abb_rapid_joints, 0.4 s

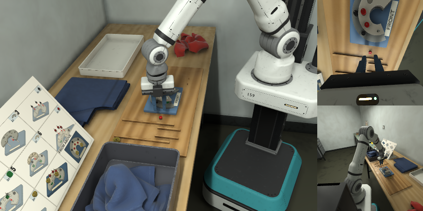R joints 34 30 108 -1 43 113, 479 -284 72, -2 0 -100, -55 83 1, 22. Torso joints 445. Base. Camera 1149 189 721, -64 -46 -62, -54 84 -6
MoveAbsJ [34.0,29.9,107.6,-0.7,43.3,112.9], vmax, fine, tool0;
g_MoveTo 22.2;
Set_torso [445.3];
Set_base [0.0,0.0,0.0];

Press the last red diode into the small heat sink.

MoveAbsJ [34.1,31.6,108.4,0.0,40.6,115.9], vmax, fine, tool0;
Set_base [0.1,0.0,0.0];
